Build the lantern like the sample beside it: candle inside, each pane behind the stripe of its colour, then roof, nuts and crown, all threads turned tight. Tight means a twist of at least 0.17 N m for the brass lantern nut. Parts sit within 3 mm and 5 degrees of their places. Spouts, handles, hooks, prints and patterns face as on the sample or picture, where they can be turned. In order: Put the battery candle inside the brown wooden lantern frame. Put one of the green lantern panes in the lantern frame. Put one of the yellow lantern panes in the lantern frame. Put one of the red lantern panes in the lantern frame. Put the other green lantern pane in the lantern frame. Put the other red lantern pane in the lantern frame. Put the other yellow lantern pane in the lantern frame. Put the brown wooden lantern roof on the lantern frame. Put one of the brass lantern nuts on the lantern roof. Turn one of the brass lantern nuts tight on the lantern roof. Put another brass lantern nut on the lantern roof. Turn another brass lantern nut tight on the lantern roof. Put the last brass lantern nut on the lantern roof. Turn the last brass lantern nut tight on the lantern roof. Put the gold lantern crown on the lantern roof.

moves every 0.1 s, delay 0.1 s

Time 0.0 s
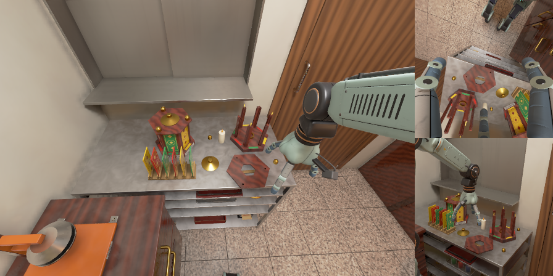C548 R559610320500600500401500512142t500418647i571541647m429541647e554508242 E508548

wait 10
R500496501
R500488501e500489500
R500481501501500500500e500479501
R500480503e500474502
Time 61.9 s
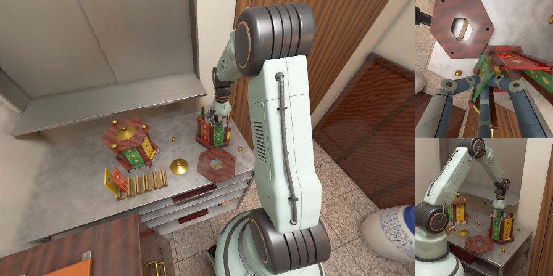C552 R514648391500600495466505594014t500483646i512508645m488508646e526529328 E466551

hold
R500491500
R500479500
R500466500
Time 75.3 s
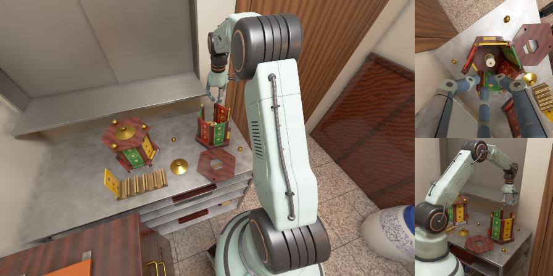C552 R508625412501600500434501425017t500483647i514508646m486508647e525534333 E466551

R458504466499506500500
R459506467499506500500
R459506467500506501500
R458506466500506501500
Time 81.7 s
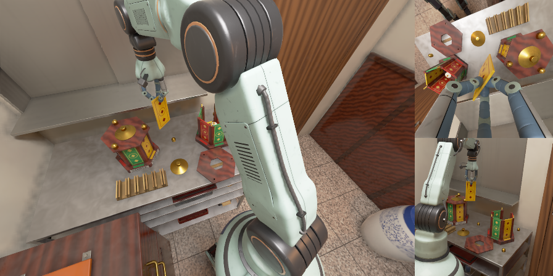C552 R453596377500600497413502548001t500491646i506505645m495505646e507524311 E466551

R538500537500516499500
R538500537500516499500
R538501537501516499500
R538501537501516499500
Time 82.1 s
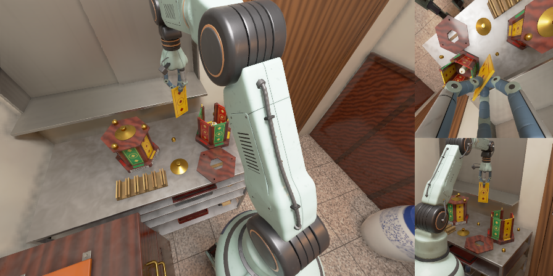C552 R472597396500600496429503571001t500490647i506505645m495505646e512527320 E466551

R537501536500516499500
R538501537500516499500
R538501537500516499500
R537502536500516499500
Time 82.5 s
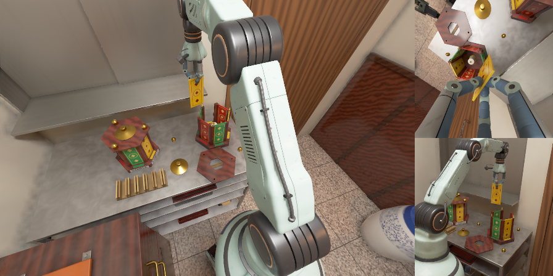C552 R489597412501600496449504586001t500490647i506505645m495505646e517534331 E466551

R533506532500514499500t499516491i487489491m512487490
R524513523500510499500
R514519514501506499500
R506521506t500515492i485490490m515490489
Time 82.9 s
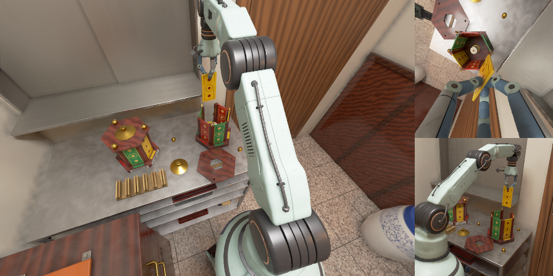C552 R500600423501600495464505593001t500490647i506505645m494505646e521546342 E466551

R501518501
R500510500500500500500
R500503500
hold
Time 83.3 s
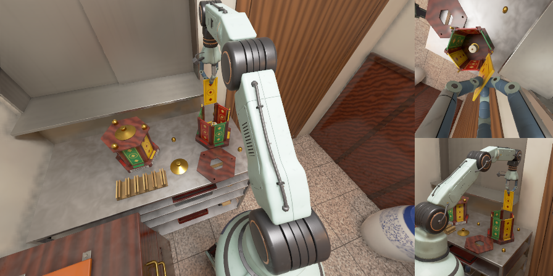C552 R502608425501600496467504594001t500490647i506505645m495505646e522547343 E466551

hold
R499500500
R498501501
R497503502499500500500
R497504502
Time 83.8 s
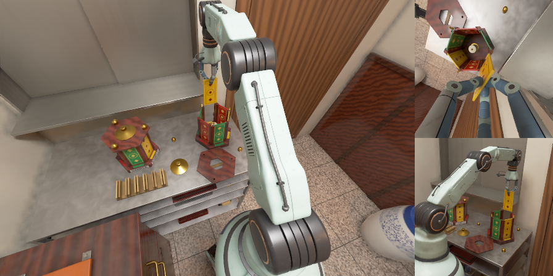C552 R502608425501600496466504594001t500490647i506505645m495505646e522547343 E466551

R498505501499500500500
R499505500
R500505500
R500505500
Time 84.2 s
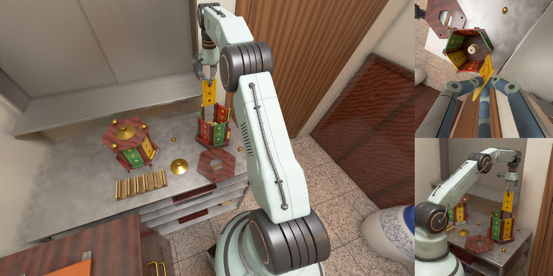C552 R501610426501600494466506594001t500490647i506505645m495505646e521550345 E466551

R501505500
R500503500
hold
R500500500
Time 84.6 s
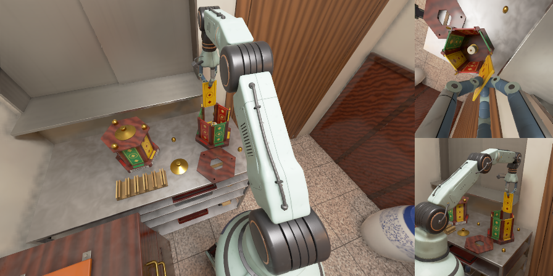C552 R501612426501600494466506594001t500490647i506505645m495505646e521550345 E466551

hold
hold
hold
R500508500
R500517500
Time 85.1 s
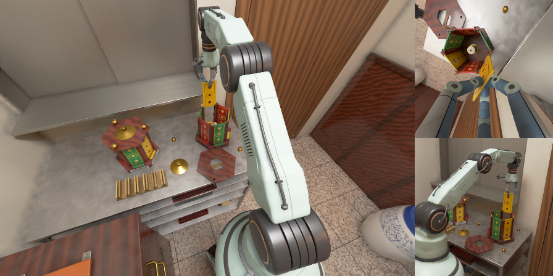C552 R501612426501600494466506594001t500490647i506505645m495505646e521550345 E466551

R500526500
R500534500
R500537500
R500538500
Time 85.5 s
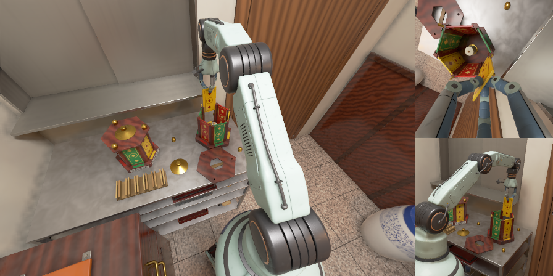C552 R501623426501600494466506594001t500490647i506505645m495505646e521550345 E466551

R500537500i485490489m515488489
R500537500
R500530500
R500523500
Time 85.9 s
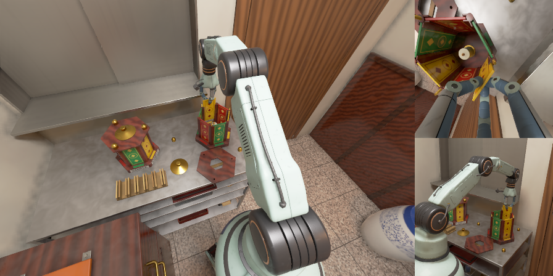C552 R501639426501600494466506594001t500490647i506505645m495505646e520555347 E466551

R500517500
R500511500t500512494i489492493m511491492
R500505500t500504498i496497498m504497498
Rt500499500i501501500m499501500
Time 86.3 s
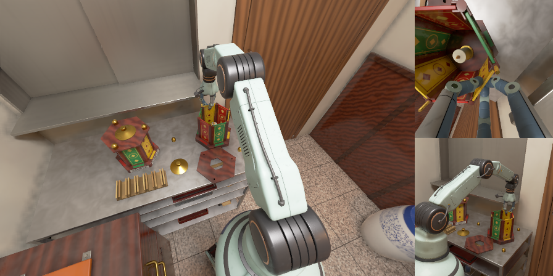C552 R501647426501600494466506594001t500490647i506505645m494505646e520557349 E466551

Rt500497500i503502500m497501500
Rt500496500i504502500m496502500
Rt500494499i505502500m493503500
Rt500496499i505501500m494502500
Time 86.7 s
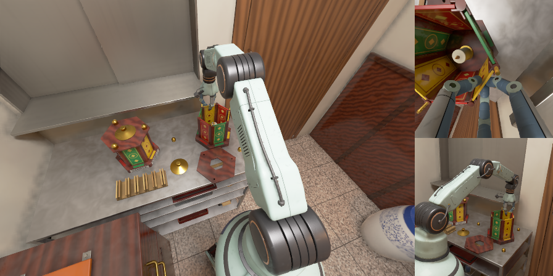C552 R501648426501600494466506594007t500487647i509507646m492507646e520557349 E466551

Rt500499500i504501501
hold
hold
R500490500t500499500i502501500m499500500
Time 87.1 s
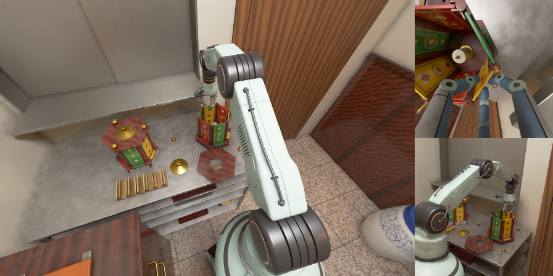C552 R501648426501600494466506594016t500483647i514508646m486509646e520557349 E466551

R500479500t500497500i503502500m497501500
R500466500
R500458500t500495500i504502500m495502500
R500451499500501500500
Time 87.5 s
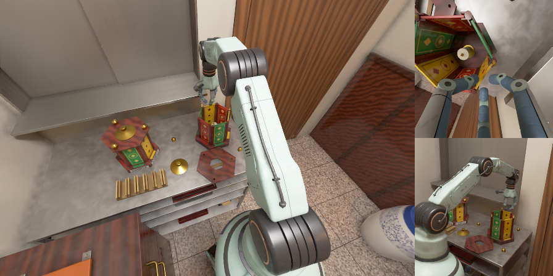C552 R501636426501600495466505594022t500481647i516510646m484509646e520554347 E466551

R501451496500503500500t500495500i505502500m495503500
R503455491500509500500i504502500
R505466484500515499500t500495500i505503500m496503500
R507478476500521499500
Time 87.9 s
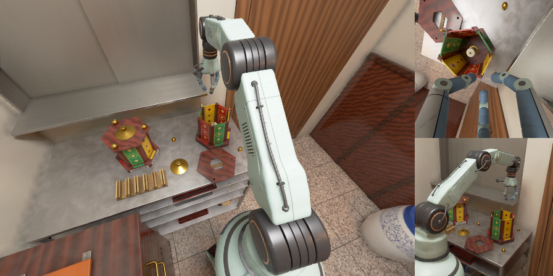C552 R502616423501600495476505597033t500475647i521512646m479512646e522547343 E466551

R508490470500527499500t500496500i504503500m496502500
R509501466500531498500t500497500i503502500
R510509465501533498500t500496500i503502500m496502500
R510515464501533499500
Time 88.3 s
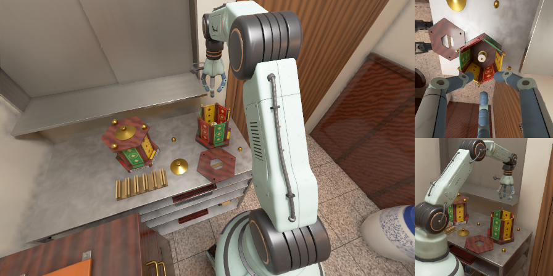C552 R506614410501600496517504598043t500470647i526515646m475514646e524533332 E466551

R510517464500532499500t500497500i503502500m497502500
R510517465500533499500t500498500
R510517465500533498500t500496500i504502500m497502500
R511517465501532498500t500497500
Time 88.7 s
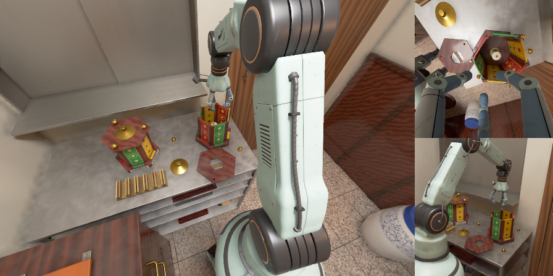C552 R510621394500600497562502578050t500467647i529517647m471516646e527523320 E466551

R511518464501533499500t500496500i503502500m497502500
R510517465500533499500t500498500i502501500
R510517465500533499500t500497500i503502500m497502500
R510518465501532499500
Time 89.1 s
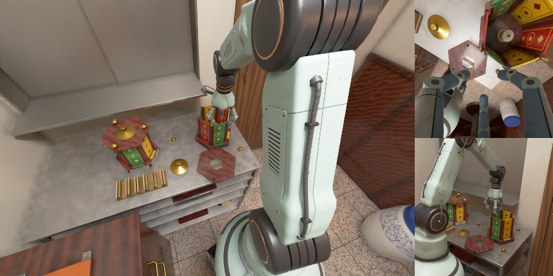C552 R515629379501600498592500539058t500463647i532519647m468518646e529517311 E466551

R510518464501533499500t500496500i503502500m496502500
R510518464501533500500
R510520464500533500500t500496500i504502500m496502500
R511524465500533499500
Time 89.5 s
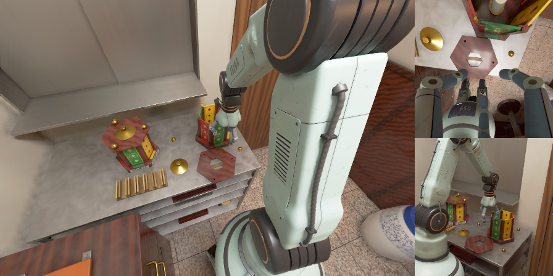C552 R520637363500600499600500491065t500459647i535521647m465520646e531513303 E466551

R510529466500532499500t500496500i504502500m496502500
R508534471501527500500
R507537477501522500500t500496500i504502500m496502500
R505540483500516500500
